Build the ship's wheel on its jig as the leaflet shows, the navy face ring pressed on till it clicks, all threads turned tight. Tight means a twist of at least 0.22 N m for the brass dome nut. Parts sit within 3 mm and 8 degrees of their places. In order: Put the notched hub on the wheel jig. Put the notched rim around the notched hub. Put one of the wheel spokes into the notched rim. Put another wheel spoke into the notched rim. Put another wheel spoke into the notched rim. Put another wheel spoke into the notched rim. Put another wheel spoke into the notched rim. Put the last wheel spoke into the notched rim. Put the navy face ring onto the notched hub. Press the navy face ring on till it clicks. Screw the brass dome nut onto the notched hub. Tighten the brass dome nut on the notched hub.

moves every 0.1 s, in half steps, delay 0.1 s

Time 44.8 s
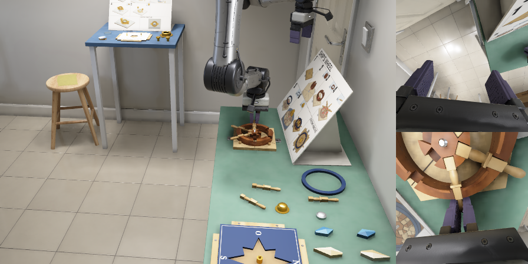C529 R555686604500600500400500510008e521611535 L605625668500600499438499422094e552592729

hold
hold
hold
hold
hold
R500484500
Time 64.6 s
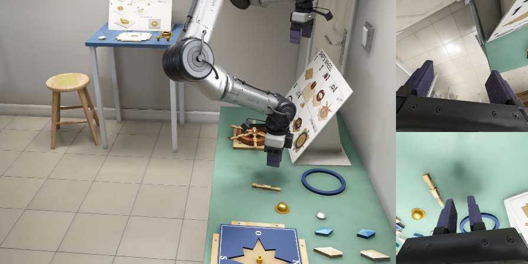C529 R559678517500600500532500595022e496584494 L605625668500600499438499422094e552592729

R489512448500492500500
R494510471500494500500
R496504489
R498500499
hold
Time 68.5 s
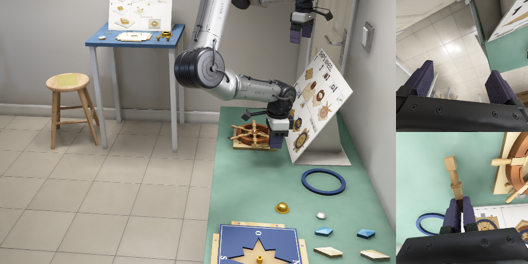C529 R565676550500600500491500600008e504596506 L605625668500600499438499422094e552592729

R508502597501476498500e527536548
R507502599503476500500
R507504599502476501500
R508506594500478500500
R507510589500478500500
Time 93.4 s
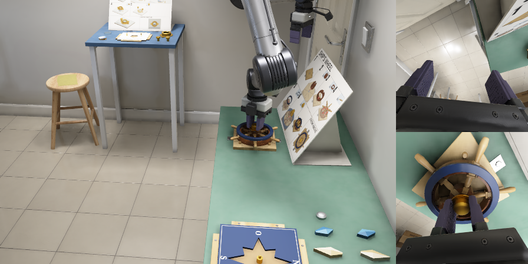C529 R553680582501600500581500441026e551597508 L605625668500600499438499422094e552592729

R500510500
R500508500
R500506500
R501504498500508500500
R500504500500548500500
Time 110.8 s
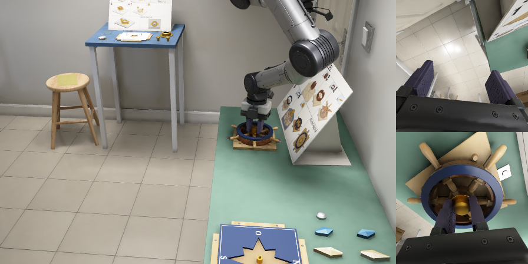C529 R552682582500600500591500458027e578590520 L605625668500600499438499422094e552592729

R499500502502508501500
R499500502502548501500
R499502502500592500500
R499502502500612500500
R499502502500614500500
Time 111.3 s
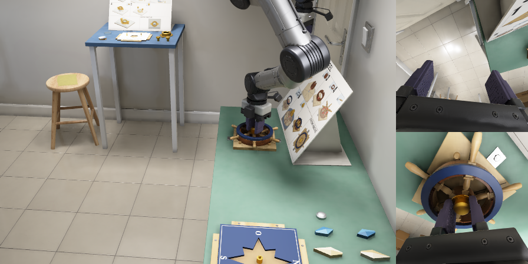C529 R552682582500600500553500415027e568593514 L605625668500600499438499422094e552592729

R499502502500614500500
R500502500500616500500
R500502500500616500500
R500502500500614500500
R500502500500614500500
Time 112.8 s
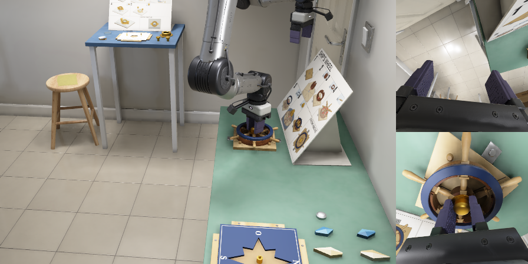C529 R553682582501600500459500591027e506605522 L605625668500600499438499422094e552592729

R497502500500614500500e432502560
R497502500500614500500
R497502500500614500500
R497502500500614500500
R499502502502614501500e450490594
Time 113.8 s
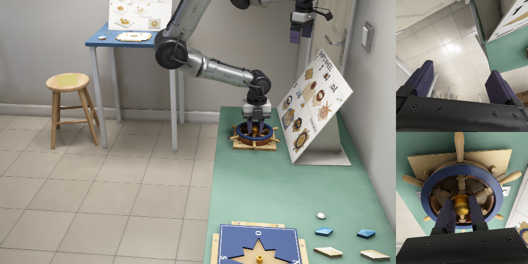C529 R552682582500600500598500481027e480599570 L605625668500600499438499422094e552592729

R499502502500614500500e502494523
R499502502500614500500e502500507
R499502502500606500500e500500506
R500502500500566500500e502500504
hold
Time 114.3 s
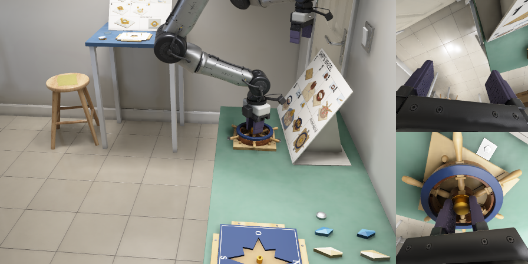C529 R552682582500600500542500409027e480599574 L605625668500600499438499422094e552592729

hold
hold
R500502500500500500510
R500502500500500500509
hold
hold
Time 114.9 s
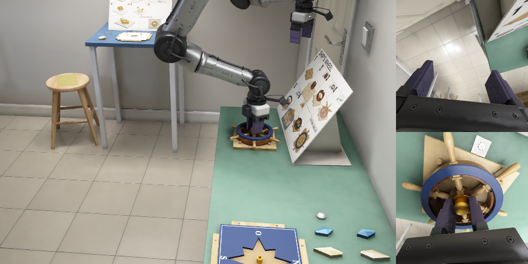C529 R552682582500600500540500409029e480599574 L605625668500600499438499422094e552592729

R502500501
hold
R503498503500472500500
R502500501500426500500e505518425
R501500498500394500500
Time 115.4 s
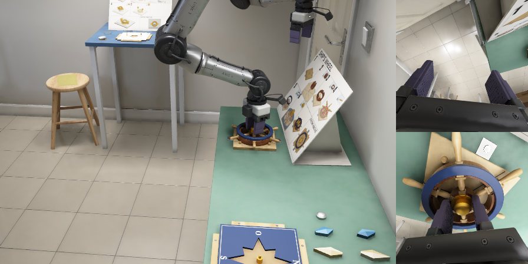C529 R552682583500600500563500422036e481600567 L605625668500600499438499422094e552592729

R501498498500384500500e526520385
R502498501501384498500
R500500500502384501500e547514395
R500500500502384501500
R501500498502384501500
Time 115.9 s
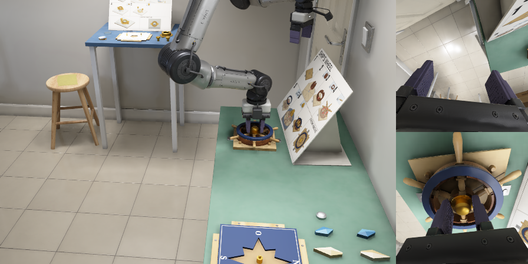C529 R553682582500600499598500521036e491605538 L605625668500600499438499422094e552592729

R500500500502384501500e570504417
R500500500502384501500
R500500500500386500500
R500500503500386500500e576496447
R502500501502384501500
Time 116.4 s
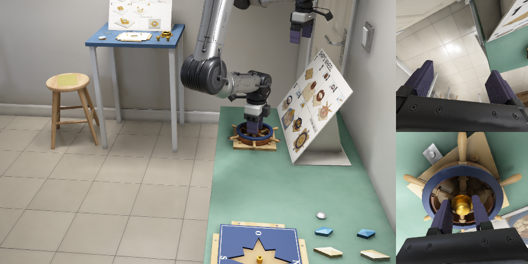C529 R552682582501600499525500597036e510605520 L605625668500600499438499422094e552592729

R503500497502384501500
R500500500502384501500
R499500502500386500500e576490474
R502500501500386500500
R501500498500386500500
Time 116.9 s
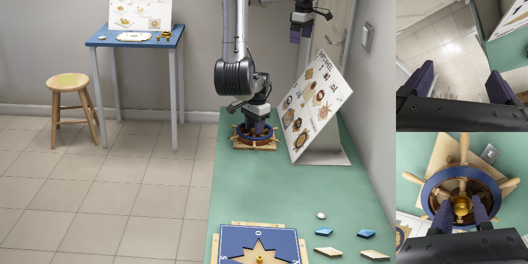C529 R552682582501600500425501566036e530602511 L605625668500600499438500422094e552592729

R500500500500384503500
R499500502500384503500
R502500501500386500500e576484498
R500500500500386500500
R502500501500386500500
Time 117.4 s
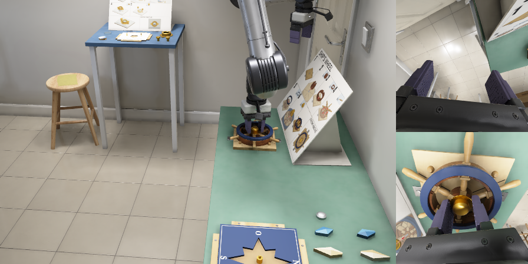C529 R552682582500600500407500463036e550598510 L605625668500600499438499422094e552592729

R500500500502386501500
R500500500502386501500
R500500500500384500500e580476527
R500500503500384500500
R502500501500386500500
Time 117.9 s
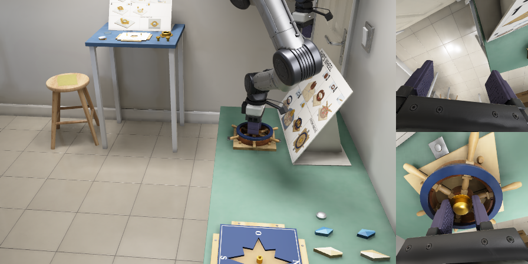C529 R552682582500600500492500400036e571592516 L605625668500600499438500422094e552592729

R501500498499386502500e550484528
R501500498499386502500e521492513
R497498500500384500500e500500500
R497500500500384500500e500500500
R500500500500412500500e512496508
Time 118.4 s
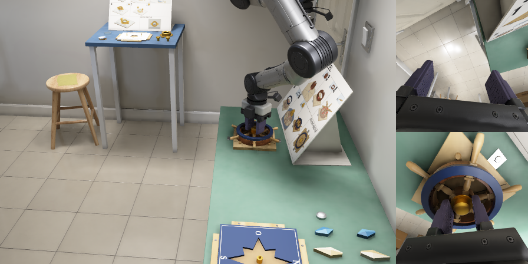C529 R552682582500600500585500447036e578590519 L605625668500600499438499422094e552592729

R502500501500458500500
hold
hold
hold
R500500500500500500464
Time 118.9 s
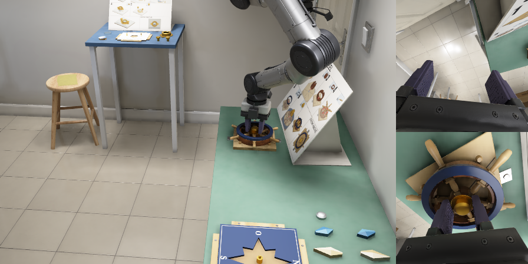C529 R552682582500600500593500464036e579590521 L605625668500600499438499422094e552592729

hold
hold
hold
hold
hold
hold
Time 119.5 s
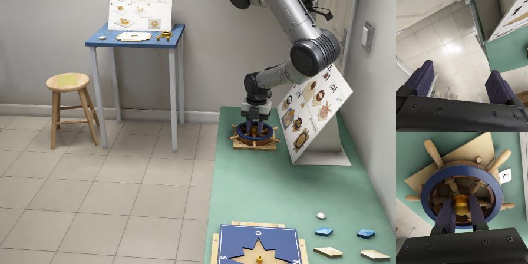C529 R553682582500600500593500464027e579590521 L605625668500600499438499422094e552592729

hold
R499500502500526500500
R499500502500570500500
R499502502502602501500
R499502502502612501500
R499502502500612500500
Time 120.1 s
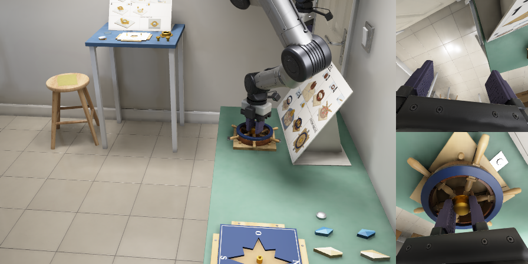C529 R553682582500600500560500420027e567594514 L605625668500600499438499422094e552592729

R499502502500612500500
R500502500500612500500
R500502500500612500500
R500502500500612500500
R500502500500612500500
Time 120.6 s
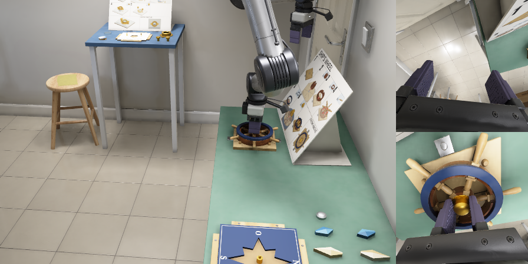C529 R552682582500600500459500409027e547599509 L605625668500600499438499422094e552592729

R500502500500610500500
R500502500500612500500
R500502500500612500500
R500502500500612500500
R498502499500612500500
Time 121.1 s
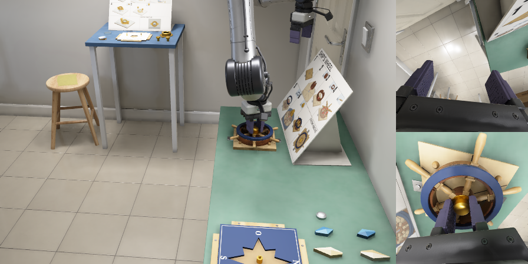C529 R553683582500600500400500491027e527603512 L605625668500600499438499422094e552592729

R498502499500612500500
R498502499499610502500
R498502499499610502500
R498502499500612500500
R498502499500612500500e434504548
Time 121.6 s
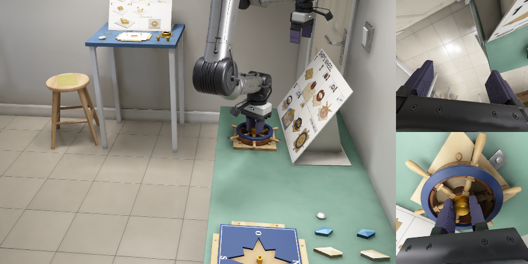C529 R553683582500600500443500582027e507605521 L605625668500600499438499422094e552592729

R500502500500612500500
R499504502500612500500
R497506500500604500500
R497508500500590500500
R497510500500584500500e463496561
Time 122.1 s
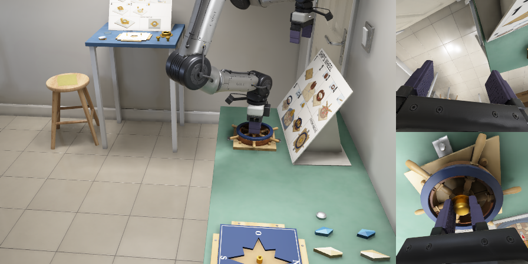C529 R553683582500600500540500592027e491605539 L605625668500600499438499422094e552592729

R500510500500582500500
R500510500502580501500
R499508502500580500500
R499508502500582500500
R499508502500582500500e482488575
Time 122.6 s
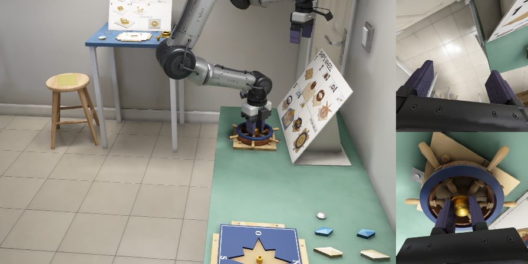C529 R553683582500600500592500540026e483602557 L605625668500600499438499422094e552592729

R499508502500582500500e487486576
R499508502500582500500e491486580
R499508502500566500500e497488567
R500508503500534500500e501494535
hold
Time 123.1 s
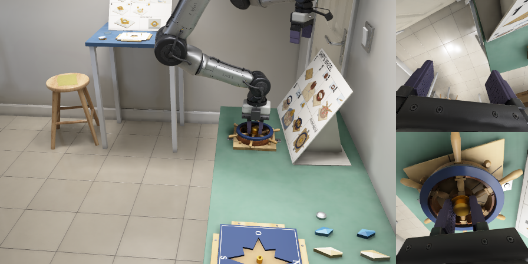C529 R552683582500600500597500477028e480599573 L605625668500600499438499422094e552592729

R499508502500504500500
hold
R499506502
R499502502
R499500502500490500500
R499500502500468500500
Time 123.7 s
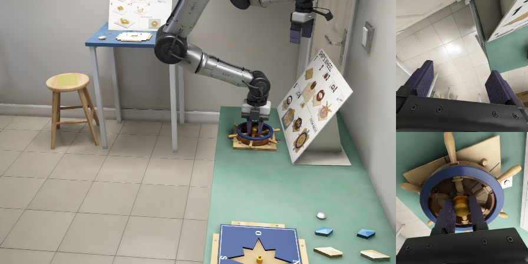C529 R553683582500600500598500478027e480599572 L605625668500600499438499422094e552592729

R499500502500462500500
R499500502500478500500
hold
hold
R499500502500498500533
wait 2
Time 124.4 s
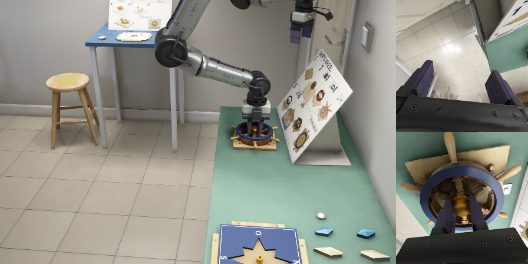C529 R552683582500600500600500494027e480600568 L605625668500600499438499422094e552592729

hold
hold
hold
hold
hold
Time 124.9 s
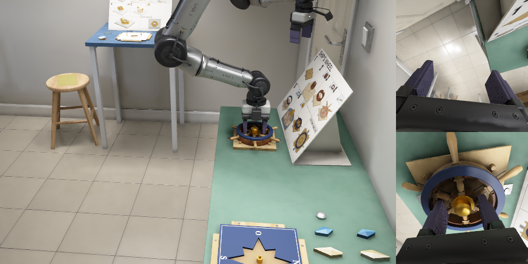C529 R552683582500600500600500495060e480600568 L605625668500600499438499422094e552592729

R503484500
R503454500e486492498
R498440487500492500500e479490482
R493448465500476500500e481494452
R495454445500460500500
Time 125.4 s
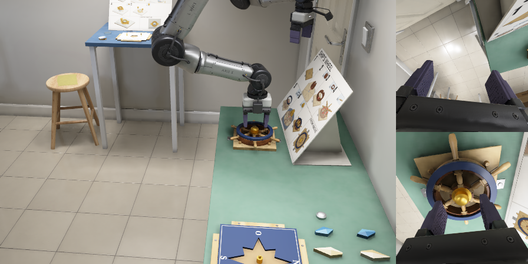C529 R552674580500600500600500500060e476598563 L605625668500600499438499422094e552592729

R494452431499452502500
R492446427499448502500
R494444425500448500500
R494448428500450500500e499476385
R494452434502452501500
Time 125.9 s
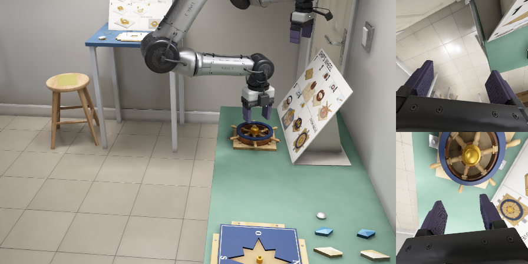C529 R550659561501600500590500545060e474594535 L605625668500600499438499422094e552592729

R495460445502460501500
R497470458500472500500
R498482475500482500500
hold
hold
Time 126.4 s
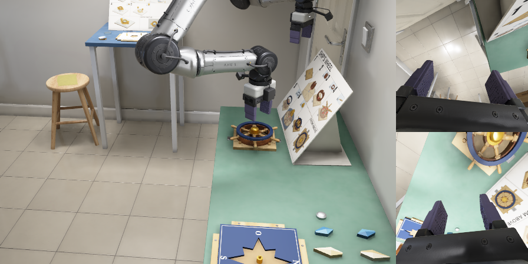C529 R549651550500600500573500568060e475589519 L605625668500600499438499422094e552592729

hold
R500500500
hold
hold
hold
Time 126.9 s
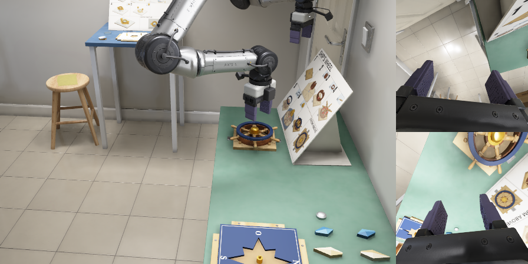C529 R549651550500600500573500568060e475589519 L605625668500600499438499422094e552592729

hold
hold
hold
hold
hold
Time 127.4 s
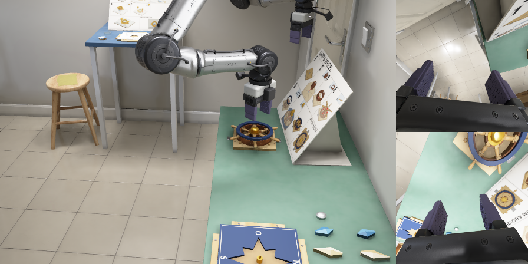C529 R549651550500600500573500568060e475589519 L605625668500600499438499422094e552592729

done
